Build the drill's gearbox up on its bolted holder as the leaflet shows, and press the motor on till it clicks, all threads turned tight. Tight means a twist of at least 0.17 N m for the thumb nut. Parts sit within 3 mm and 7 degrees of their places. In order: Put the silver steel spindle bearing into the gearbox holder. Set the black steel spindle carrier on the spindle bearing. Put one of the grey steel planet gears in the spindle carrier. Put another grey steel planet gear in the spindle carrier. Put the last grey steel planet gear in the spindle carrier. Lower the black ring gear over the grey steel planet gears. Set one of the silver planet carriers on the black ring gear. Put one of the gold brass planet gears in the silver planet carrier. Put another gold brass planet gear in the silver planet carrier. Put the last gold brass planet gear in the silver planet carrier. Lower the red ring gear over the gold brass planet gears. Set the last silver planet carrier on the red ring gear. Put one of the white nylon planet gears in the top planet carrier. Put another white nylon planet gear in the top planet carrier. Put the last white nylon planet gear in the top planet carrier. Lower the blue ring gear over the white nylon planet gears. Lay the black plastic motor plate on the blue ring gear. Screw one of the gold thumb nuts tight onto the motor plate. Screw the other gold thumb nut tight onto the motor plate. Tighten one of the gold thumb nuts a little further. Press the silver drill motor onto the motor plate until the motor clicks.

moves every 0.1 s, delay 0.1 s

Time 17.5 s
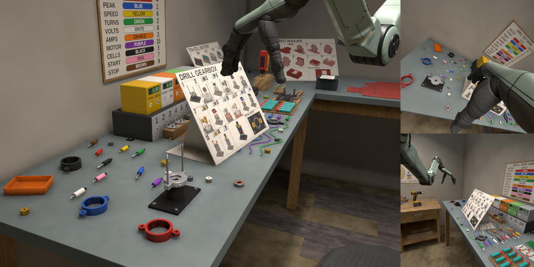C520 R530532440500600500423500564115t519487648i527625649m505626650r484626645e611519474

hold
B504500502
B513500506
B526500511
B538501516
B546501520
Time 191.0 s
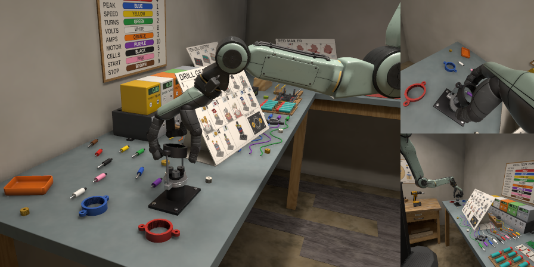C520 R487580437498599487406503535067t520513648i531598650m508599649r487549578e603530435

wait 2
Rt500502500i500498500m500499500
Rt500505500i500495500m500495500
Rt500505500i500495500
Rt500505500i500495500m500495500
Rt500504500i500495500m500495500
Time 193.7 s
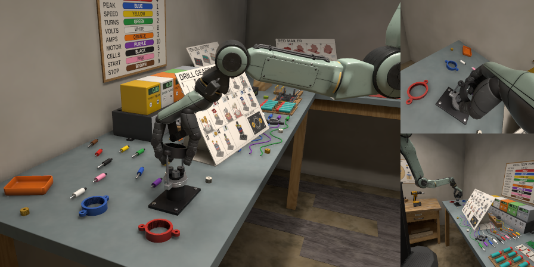C520 R488582436501599486406506534032t519529648i531582649m508578648r487552567e603530435

R496486504497498494500t505536488i498482496m499489496
R496486504496498493500
R497486503497499495500
R497487503501501503500
R498487503505503512500
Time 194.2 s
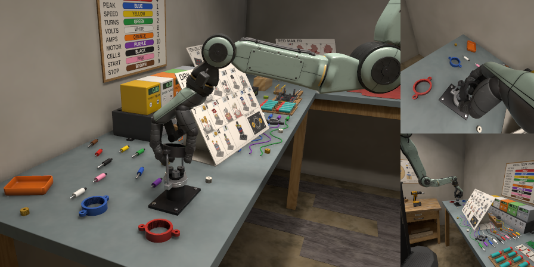C520 R488582436512597481407518531031t520529648i532582649m507577647r487552567e597528436

R499486502507504516500
R499486502507504517500
R498484503507504516500
R498483503506503513500
R498482504501500504500
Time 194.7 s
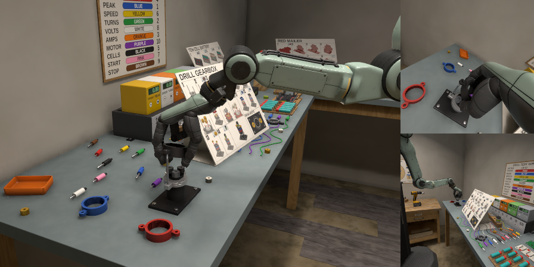C520 R487583436490599492407494537029t519533647i532583649m507579649r487552567e610532433

R497481504496498495500
R496481505495498491500
R496481504494497489500
R497482504494497490500
R497483504496498493500
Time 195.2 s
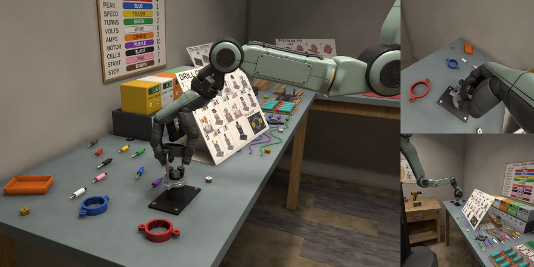C520 R488582436510598482407515532031t521530648i532583649m507578648r487552567e598528436

R498485503501500502500
R499486502505503512500
R500485502507504516500
R499484502508504517500
R499484502507503516500
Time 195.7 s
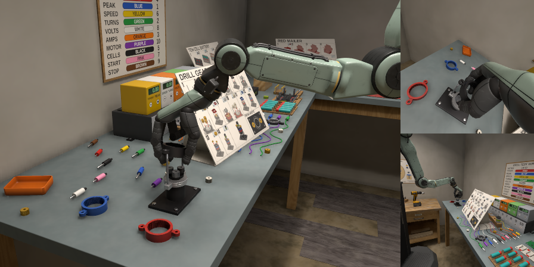C520 R488582436499599487407504536032t520531648i532585650m507580649r487552567e603530435

R499482502505502514500
R498481503501501505500
R497480504497498495500
R497480504497498495500
R497480503498499499500
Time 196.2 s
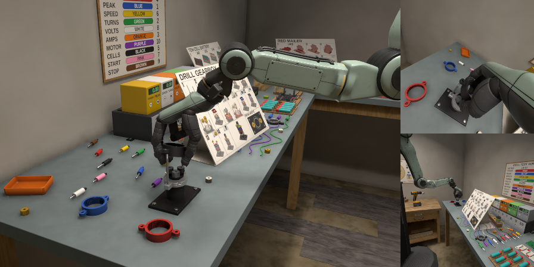C520 R487582436498599487407503536030t521532647i532584650m507579649r487552567e606531434

hold
R498481503501500502500
R498481503501500502500
hold
Rt502525492i497485497m500491496
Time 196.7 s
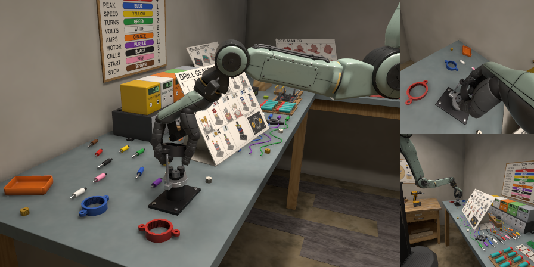C520 R487582436500599486406505535030t521532648i532584649m507579649r487552567e604530434

R498483503t501509498i499495499m500497499
R498485503t500499500i500500501m500500501
Ri500501500m500501500
hold
Rt500503499i500499499m500497498
Rt500501499i499500499m500497497
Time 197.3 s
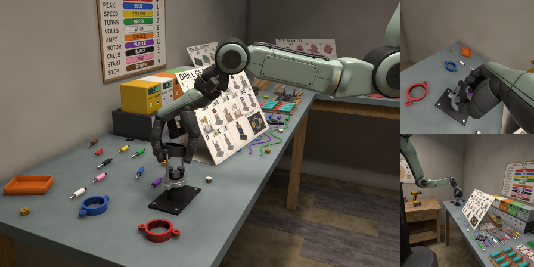C520 R487581437500599486406505535041t520526648i533588650m507586651r487552567e603530435

R499489502503500502500t500498499i499502499m500500497r500498503
R500488501505499502500t500498500i498502500m500501498r500497507
R501490500505499502500t499500500i498501500m501498497r500497508
R501493499505499501500t500505500i498499500m501496499r500498509
R501496499505499501500t500510500i499496500m501495500r500500504
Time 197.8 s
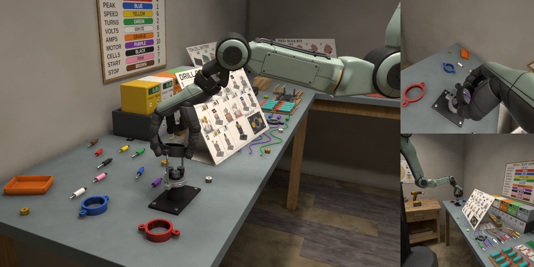C520 R487578437498600491406501534052t520520648i531592650m507591650r487549573e603530434

R500496500505499501500t501514499i500494500m500493500r500501498
R500496500504499500500m500493499r500500496
R501496499504499500500i500495499r500500497
R500496500t500513498r500500497
Rr500501497
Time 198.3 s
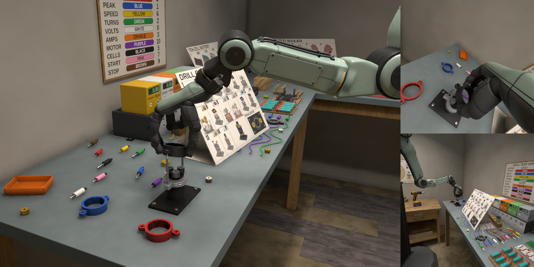C520 R487576437498600500405498532051t520521649i531591650m508591651r487549574e604530433

hold
Rr500501497
Rt500517497i499494499m499491497r500501497
R501498500t501530493i499488498m499485495r500501498
R501499500t503543486i498481496m499479492
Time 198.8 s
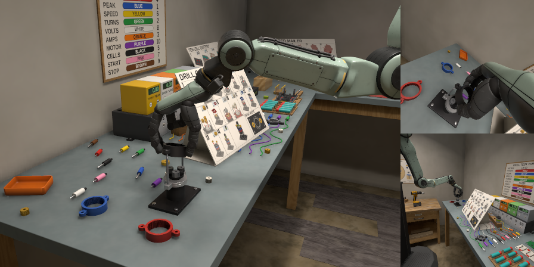C520 R487576437498600500405497532050t520521649i531591650m508591651r487551569e604530433

Rm500479493
R500499500501500500500t503542486i498480496m500478493r500501499
R500499499503500499500
R500498499505500498500
R499498499506500497500
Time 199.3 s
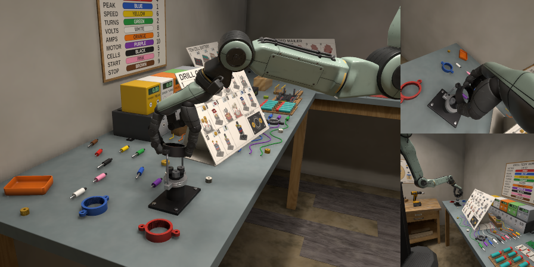C520 R487576437498600502405497532048t521523649i532591650m507591651r487552568e604530433

R500497499507500497500
R500497499507499497500
R500497499507499496500
R500498499
hold
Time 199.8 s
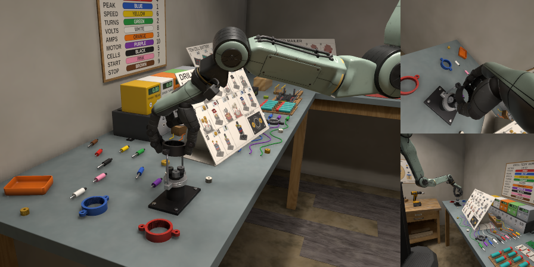C520 R487575437504599515405499531048t521524649i532591650m507591651r487552568e600529431

hold
R501499500501497503500
R502499499502495505500
R502499499502496503500
hold
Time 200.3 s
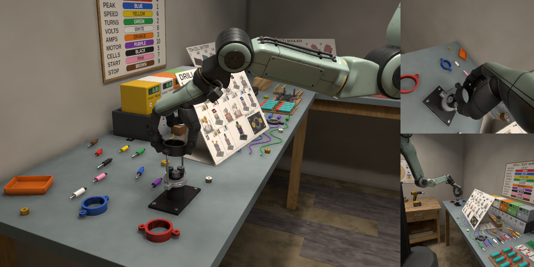C520 R487575437500598517404495527048t521524649i532591650m507591651r487552568e603530431

R499501500502500499500t501541487
R499503500504500498500
R499503499505500498500
R499502499505500498500
hold
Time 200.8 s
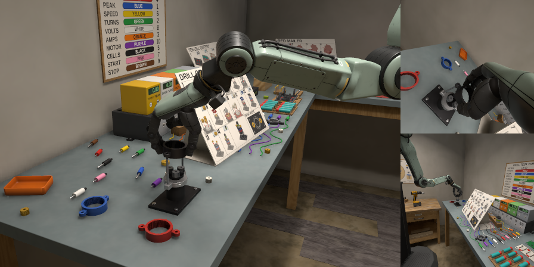C520 R487576437501597523404495526048t521523649i532591650m507591651r487552568e602530430

hold
R500504500t500539488i498481496m500480493
R500508500t499533491i498484497m500482495r500500499
R500510500t499529493i498486498m500484496
R500511500t499527493i498488498m500486496
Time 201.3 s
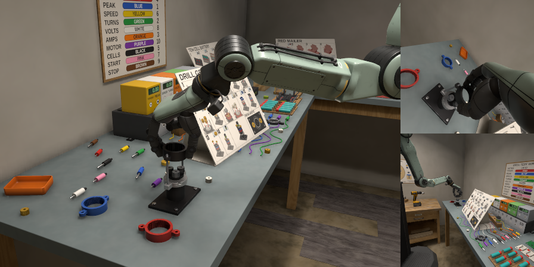C520 R487578437502597525404495526048t520523649i532591650m507591651r487552568e601529429

R500512500t499525494i498489498
R501511501t499524495i499490499m500487497
R500510501t499523495
R500509500t499522496i499491499m501488497
R500507500
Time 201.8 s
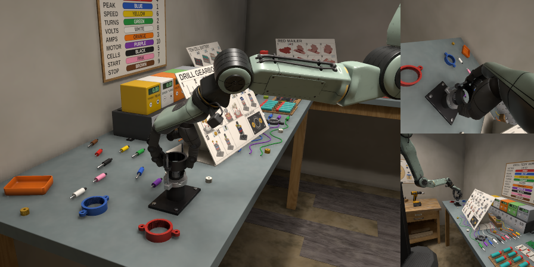C520 R487584436502597525403496526049t520523649i532591650m507591651r487552567e602530429

R500505501t499521496
R500503501
Ri498492499m500489497
hold
hold
R500502500
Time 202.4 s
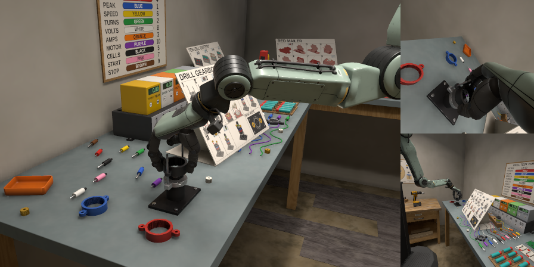C520 R487587436502597525404495526049t519522649i532591650m508591651r487552567e602530429

R500505500
R500507500
R500506501
R500506501
R500506500
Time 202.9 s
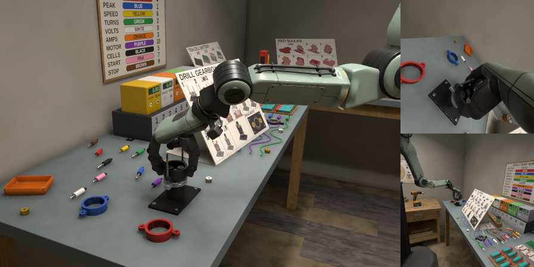C520 R487590436502597525403496526049t519522649i532591650m507591651r487552567e601530429

hold
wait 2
Rt500515497i499494499m500492498
Rt500505499i500498499m500497499
Rt500499500i500501500m500501500
hold
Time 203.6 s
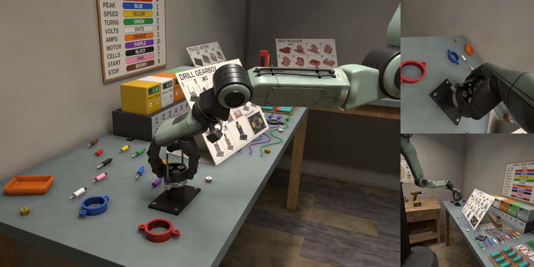C520 R487591436502597525403495526050t519522649i532591650m507591651r487552567e601529429

Ri500501500m500501500
Rt500499500i500501500m500501500
Rt500498500i500503500m500503500
Rt500495500i499505500m500505499r500498504
Ri499503500m501503499r500497507
Rt500498500m501501499r500497509
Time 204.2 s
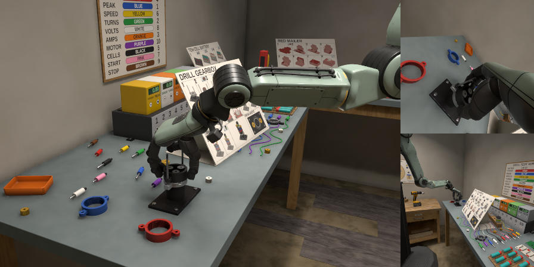C520 R487591436502597525403495526058t520518649i532595650m507595651r487551568e601529429

R501499500r500499507
R501493500i500499500m500499500r500500506
R500486500
R500483500
R500483500
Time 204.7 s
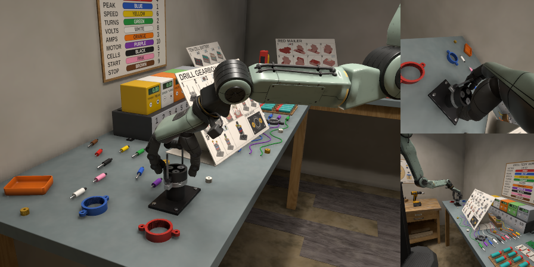C520 R487588436502597525403495526061t519516649i531596650m508596650r487549579e602530429

R500482501
R500482501
R500483500
R499483500
R499482500
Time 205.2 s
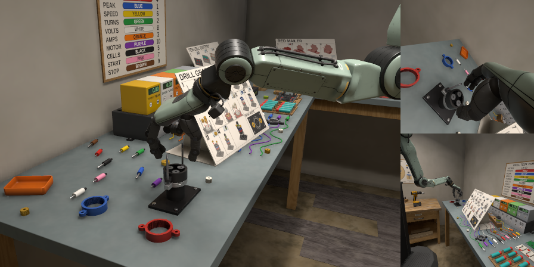C520 R487578437502597525403495526060t519516649i531596650m508596650r487549579e602530429

R500482500
R500482499
R501482497500498500500
R502478490500495500500
R503473482499491499500
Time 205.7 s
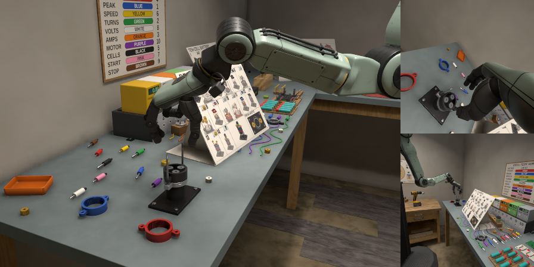C520 R487567435501597525403495523060t519516649i531596650m508596650r487549579e601529429

R505468474498487499500
R506465468498484500500
R506465465497483499500
R505467465497483499500
R505468465497483499500
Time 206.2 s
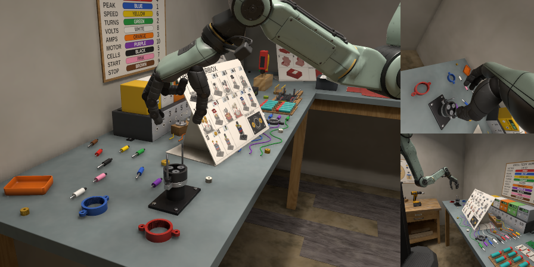C520 R490550421496597522400496499060t519516649i531596650m508596650r487549579e600529427

R505468464497482499500
R505468465497482498500
R505468465497483498500
R505469465497483498500
R505470465498483498500
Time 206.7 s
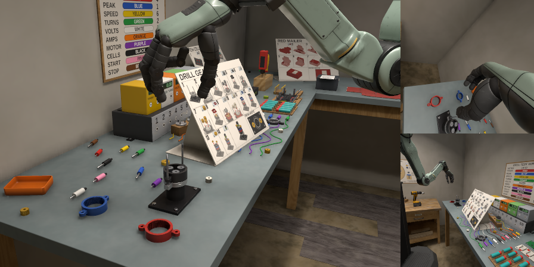C520 R493531399491598515407497463060t519516649i531596650m508596650r487549579e591525423

R505472467498484498500
R504475471497485498500
R503480477498488498500
R502487484499492499500
R501493492
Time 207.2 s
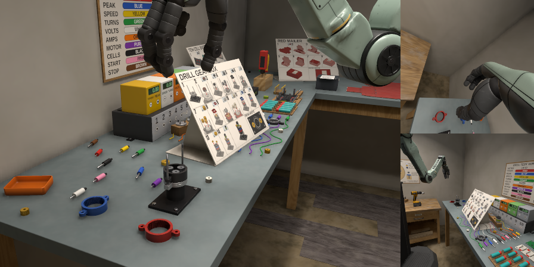C520 R496518384490599510419498441060t519516649i531596650m508596650r487549579e583520418

R500498498499499499500
hold
R500500501
hold
hold
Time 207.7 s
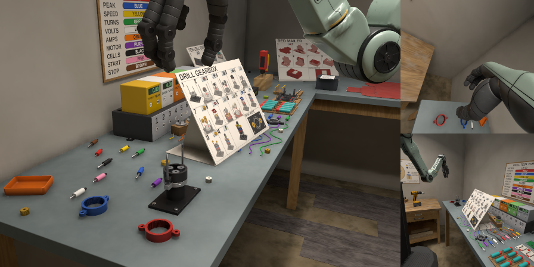C520 R496517382491599509422498438060t519516649i531596650m508596650r487549579e581519418

B501500498
B503500493
B505500486
B508500478
R499500502 B511500471
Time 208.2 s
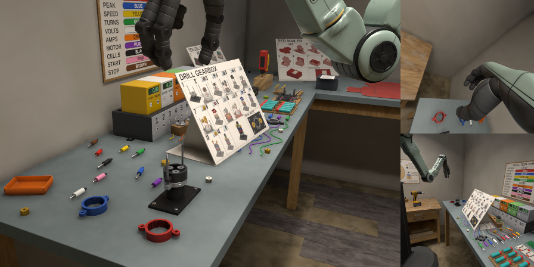C520 R494517387491599509420498440060t519516649i531596650m508596650r487549579e581519420

B513500465
R500500502 B515499459
B518499452
B520499448
B521499444
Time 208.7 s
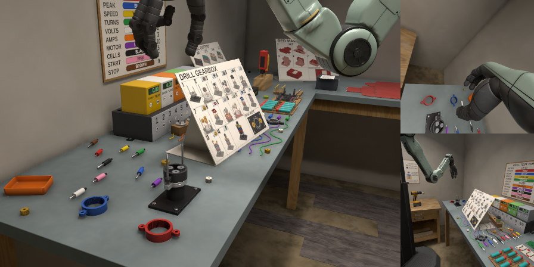C520 R487517419492599510411498454060t519516649i531596650m508596650r487549579e578519436

B522499441
B524499438
R501499501 B525498435
B525498433
B525498435
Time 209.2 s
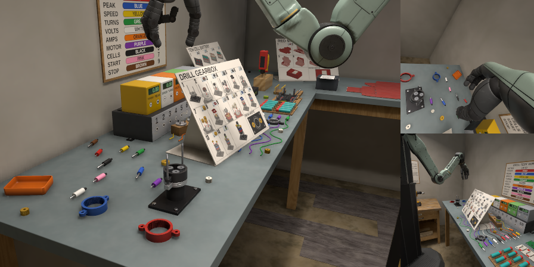C520 R486517474495599512402498479060t519516649i531596650m508596650r487549579e578519468

B525498436
B524498437
B523499439
B523499442
R500500499 B521499444
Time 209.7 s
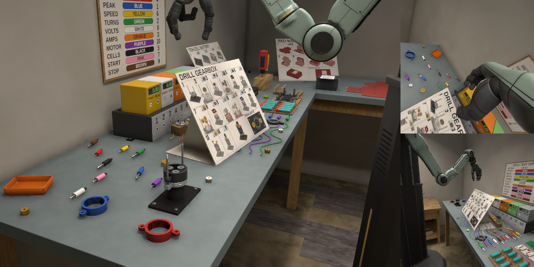C520 R496517518498599512400498501060t519516649i531596650m508596650r487549579e584519490

B519499448
B517499454
B516499460
B513499466
B510499473
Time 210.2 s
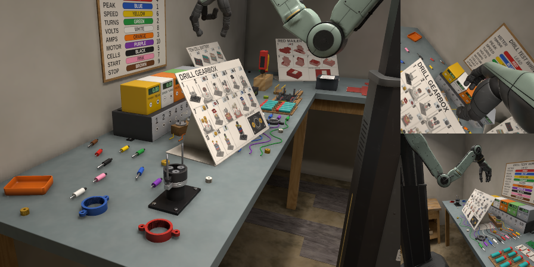C520 R512517552500599512402498519060t519516649i531596650m508596650r487549579e594519509

R499500499 B508499480
R499499498 B505500487
R499499498
B504500498
B512500499
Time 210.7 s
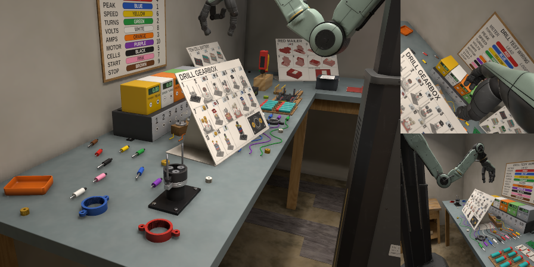C520 R518517561501599512403498524060t519516649i531596650m508596650r487549579e598519515

B522500500
B532500502
B540500502
B547500502
B552500501
